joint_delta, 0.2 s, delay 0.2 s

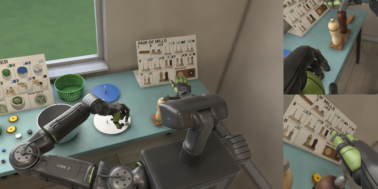R joints 25 13 -11 122 -15 -87 27, 548 -258 149, 44 -16 -88, 82 -32 47, 30, tips 55 104 74, 27 143 97, 5 153 102, -18 145 97, -40 121 88. L joints 99 62 -87 123 108 -55 24, 371 104 218, -28 -28 -92, -71 70 0, 14, tips 18 -26 107, 17 -68 108, 6 -44 74, -10 -40 66, -22 -39 59. Torso joints 369. Base. Camera -336 341 1079, 68 -29 -67, -34 -94 6

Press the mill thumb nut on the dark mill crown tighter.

R505507509503526498486500t500500500i500500500m500500500r500500500l500501499 L500500500500499500500500t500500500i500500500m500500500r500500500l500500500 B500500500
